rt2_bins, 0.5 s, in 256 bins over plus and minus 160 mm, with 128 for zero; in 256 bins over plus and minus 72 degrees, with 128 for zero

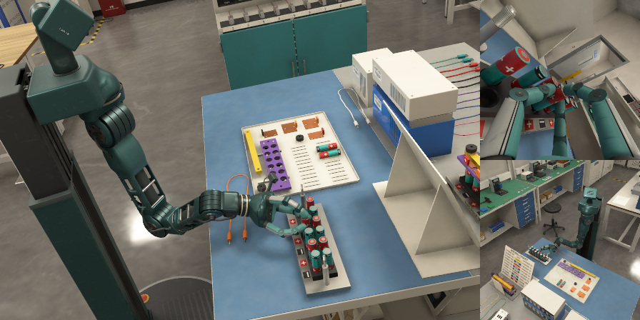R 474 -343 88, 68 -74 -1, -64 -59 50, 18, tips 0 -18 152, 13 8 152, -17 10 152. Base. Camera 202 -1139 880, 15 81 -57, 94 -29 -18

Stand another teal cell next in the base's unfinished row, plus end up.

0 128 128 120 128 128 128 248 129 121 131 131 131 130 121 135 133 128 128 128
